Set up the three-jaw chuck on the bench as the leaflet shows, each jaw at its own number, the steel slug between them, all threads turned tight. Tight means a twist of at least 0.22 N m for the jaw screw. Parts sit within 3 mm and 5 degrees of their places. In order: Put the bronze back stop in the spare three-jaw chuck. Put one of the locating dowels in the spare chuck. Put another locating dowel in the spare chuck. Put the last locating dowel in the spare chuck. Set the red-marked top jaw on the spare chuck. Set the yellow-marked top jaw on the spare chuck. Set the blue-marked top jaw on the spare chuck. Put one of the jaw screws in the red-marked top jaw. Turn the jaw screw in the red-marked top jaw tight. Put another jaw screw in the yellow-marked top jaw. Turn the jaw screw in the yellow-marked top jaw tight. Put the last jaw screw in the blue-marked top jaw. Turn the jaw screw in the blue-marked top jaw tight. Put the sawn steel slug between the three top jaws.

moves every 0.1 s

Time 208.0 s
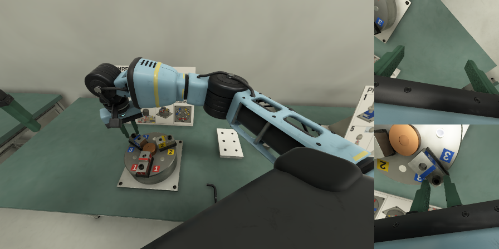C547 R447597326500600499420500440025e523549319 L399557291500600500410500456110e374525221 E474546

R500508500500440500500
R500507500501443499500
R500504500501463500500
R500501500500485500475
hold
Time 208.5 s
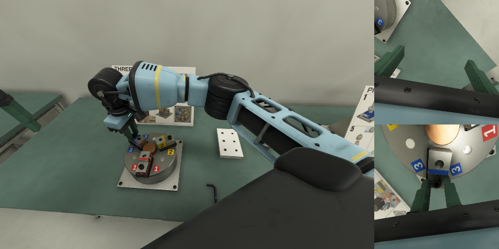C547 R447599326500600500474499403024e524549319 L399557291500600500410500456110e374525221 E474546

hold
hold
R500500500500503500500
R500500500500523500500
R500500500500545500500
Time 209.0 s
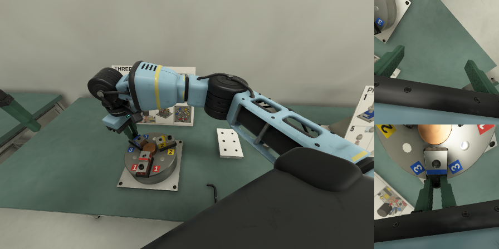C547 R447599326500600500453500412015e523550319 L399557291500600500410500456110e374525221 E474546

R500500500500557501500
R500500500500559501500
R500500500500560501500
R500500500499560501500
R500500500499560501500
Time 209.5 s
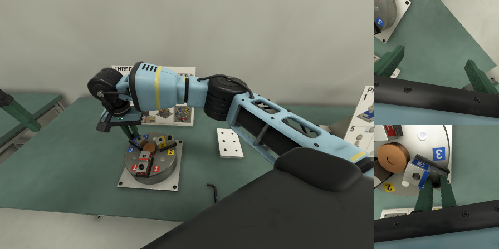C547 R447599326500600500400500490015e523551319 L399557291500600500410500456110e374525221 E474546

R500500500500560501500
R500500500500560500500
R500500500500561500500
R500500500500561501500
R500500500500561501500
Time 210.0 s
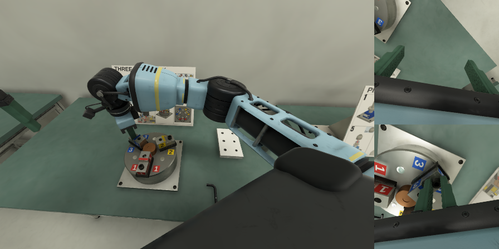C547 R447599326500600500456501590015e523552318 L399557291500600500410500456110e374525221 E474546

R500500499500561501500
R500500499500558501500
R500500499500538500500
R500500499500515500500
hold
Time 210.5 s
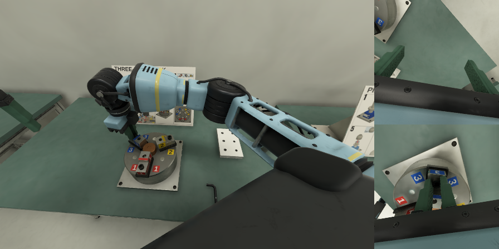C547 R447599326500600500522500597015e523553318 L399557291500600500410500456110e374525221 E474546

hold
R500500499499500500510
R500500499499500500505
hold
hold
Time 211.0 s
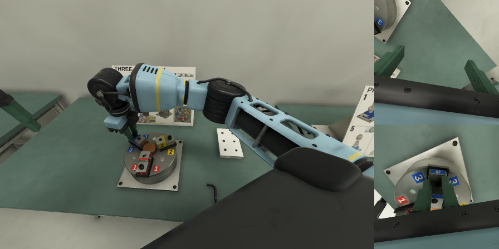C547 R447599326500600499522501597020e523553318 L399557291500600500410500456110e374525221 E474546

hold
hold
R500491500
R503482501
R518480501
R536485501e535499516
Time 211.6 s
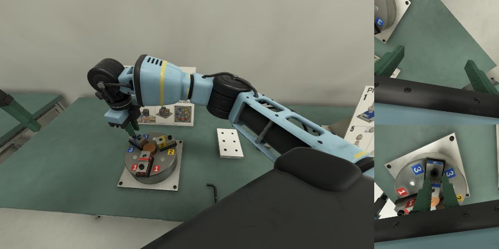C547 R450593326500600499522501598020e526550320 L399557291500600500410500456110e374525221 E474546

R553491503e550502519
R563495504e562495518
R567498503e567495514
R568501503499500499540e567501508
R568501503499500499540
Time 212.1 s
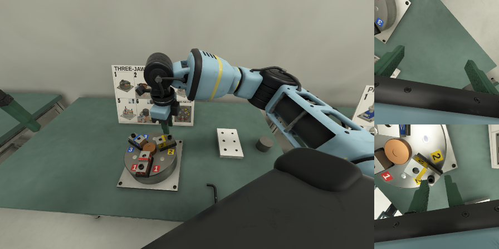C547 R486590328500600500522500598037e558550328 L399556290500600500410500456110e374525221 E474546

R568500503499500500540
R568502503499500500534
R568503503
R568503503
R569504503
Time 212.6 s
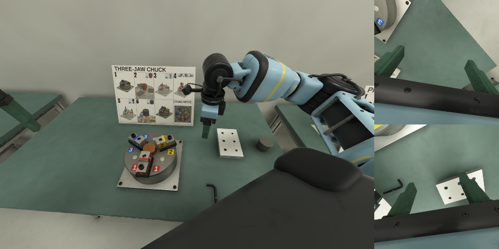C547 R522592329499600500522500598078e594551322 L399556290500600500410500456110e374525221 E474546

R568504504
R567506503
R567507503
R567508503
R566510503
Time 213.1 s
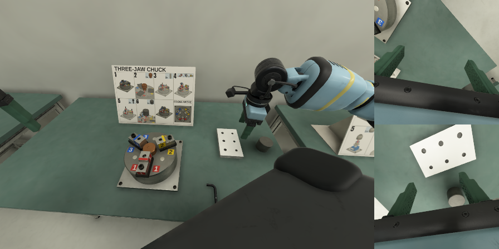C547 R558595331499600500522500598078e624549300 L399556290500600500410500456110e374525221 E474546

R566513504
R564519504
R560524503e523491458
R546530502501500499500e514495470
R529530501501500499500e507499484
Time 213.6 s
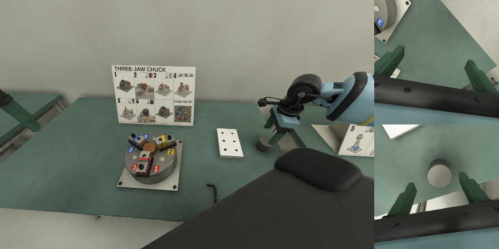C547 R587607332500600500522500598078e639544277 L399556290500600500410500456110e374525221 E474546

R514520500
hold
R500501500
R500500500
R500502500
R499514501
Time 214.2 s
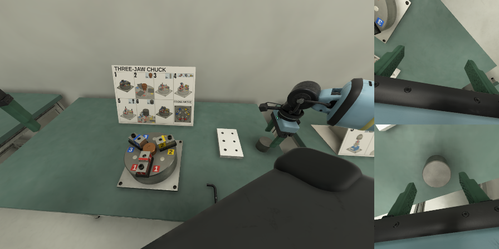C547 R590611332500600500522500597078e639544275 L399556290500600500410500456110e374525221 E474546

R498526501
R498527501
R499521500
R500512499
hold
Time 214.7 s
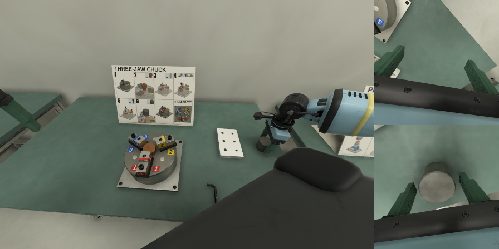C547 R589622332500600500522500597078e638545278 L399556290500600500410500456110e374525221 E474546

hold
R500500500500500500460
R500500501500500500460
R500500500500500500460
R500500500500500500460
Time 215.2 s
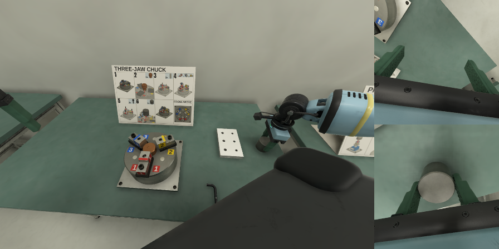C547 R589623333500600500522500597057e638545278 L399556290500600500410500456110e374525221 E474546

R500500500500500500490
R500500500500500500490
R500500500500500500490
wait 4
R498483500
R495466499
R487453499
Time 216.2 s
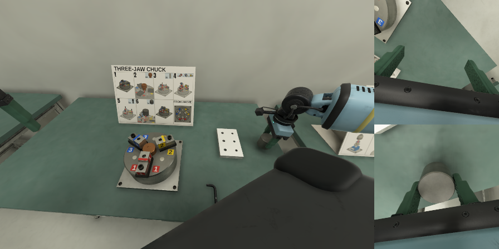C547 R588617332500600499522501597057e638545277 L399556290500600500410500456110e374525221 E474546

R478448497
R466451497
R459458496
R453466494
R450472493
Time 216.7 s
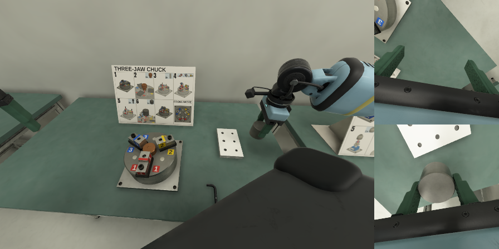C547 R568593329501600500522500597057e633546287 L399556290500600500410500456110e374525221 E474546

R448477492
R447480492500500501500e470502540
R446483492
R446485492
R446487492
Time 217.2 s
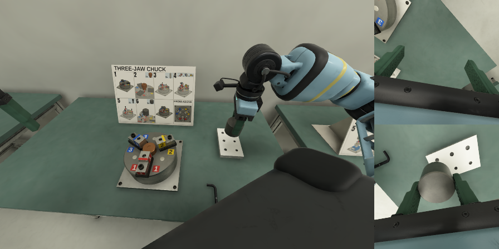C547 R540585325500600500522500597057e615547308 L399556290500600500410500456110e374524221 E474546

R446489492
R445491491
R445492491e448496526
R446493491e448494521
R446494492e447490517
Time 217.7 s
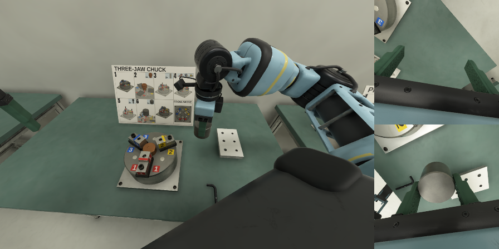C547 R514583321500600500522500597057e588547324 L399556290500600500410500456110e374525221 E474546

R445495492e448486513
R446496492e446486508
R446495492e446490504
R446497492e447495501
R446500492e448499498
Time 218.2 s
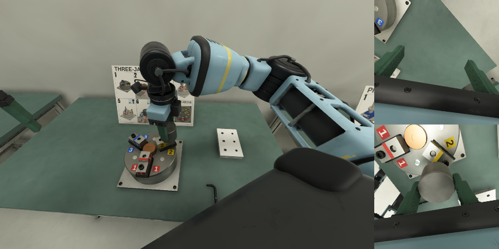C547 R481583317500600499522501598057e558542328 L399557290500600500410500456110e374525221 E474546

R448500492e448497494
R457505494e459500493
R470511496501500501500e472504494
R485509498e487505497
R496501500e496501499
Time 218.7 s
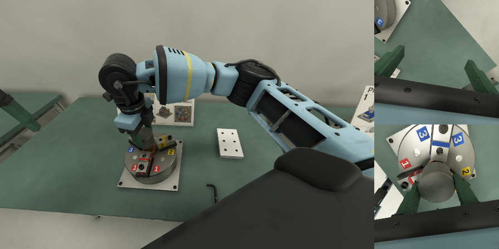C547 R464587314500600500522500597057e539544325 L399557290500600500410500456110e374525221 E474546

Re500499500
hold
R501498500
R502502499
R502506499
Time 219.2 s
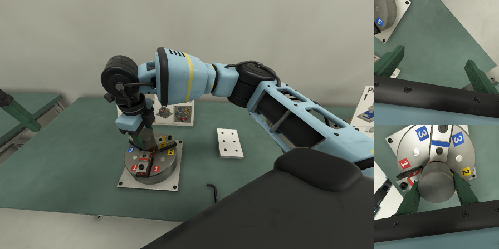C547 R465589314500600500522500597057e540545325 L399557291500600500410500456110e374525221 E474546

R502508499
R501508499
R501504500499500499500
hold
R501497500
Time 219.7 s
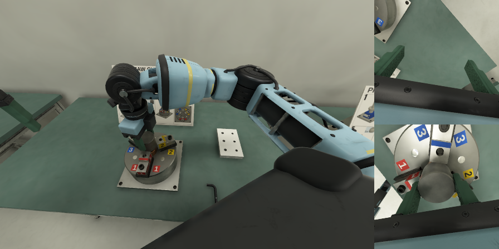C547 R465592314500600499522501597057e540547325 L399557290500600500410500456110e374525221 E474546

R501497500501500500500
hold
R501497500
R501500500
R501504500500500499500
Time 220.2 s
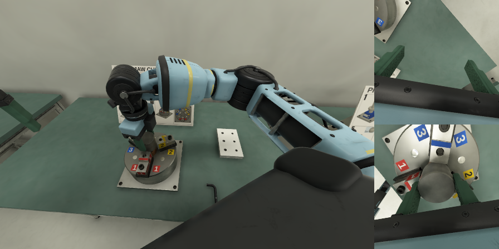C547 R465593314500600500522501597057e540547325 L399557291500600500410500456110e374525221 E474546

R501506500
R501505500
R501502500
hold
hold
R501502500500500500513
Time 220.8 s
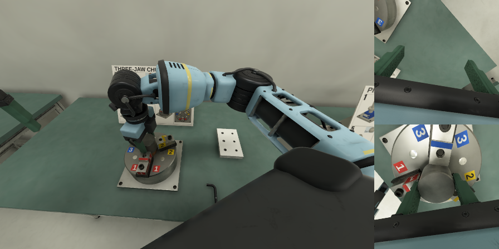C547 R465596314500600500522500598057e540549325 L399557291500600500410500456110e374525221 E474546

hold
hold
hold
hold
hold
hold
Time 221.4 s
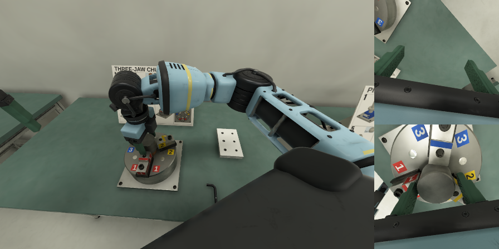C547 R465596314500600500522500597070e540549325 L399557291500600500410500456110e374525221 E474546

R500484500
R502467500
R512459499
R527461498
R544469498e539474505
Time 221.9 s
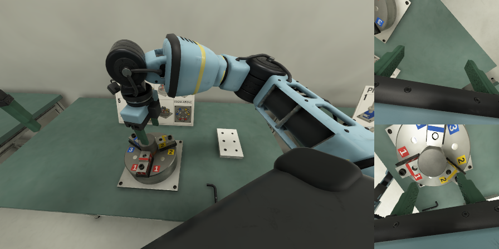C547 R473579314500600500522500598070e545541326 L399557291500600500410500456110e374525221 E474546

R556480496e554475504
R562490495
R562495495
R554498496
R543500497
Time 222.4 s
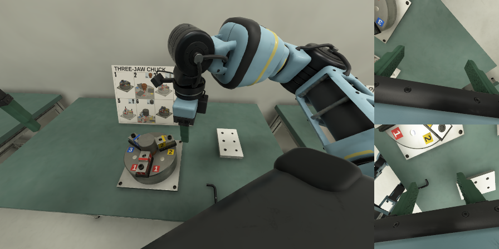C547 R503575311500600501522499598070e574536326 L399556290500600500410500456110e374525221 E474546

R525501498
hold
R500500500
hold
hold
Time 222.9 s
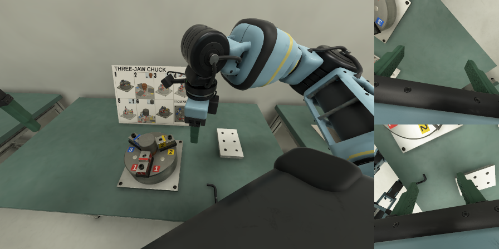C547 R507575311500600500522500598070e581537325 L399556290500600500410500456110e374525221 E474546

hold
hold
hold
hold
hold
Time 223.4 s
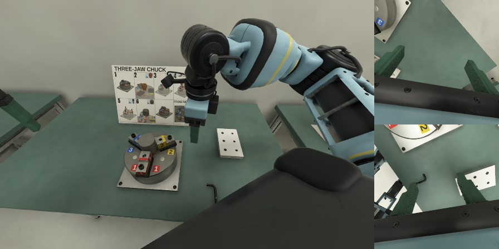C547 R507575311501600500522500598070e580537325 L399556290500600500410500456110e374525221 E474546

hold
hold
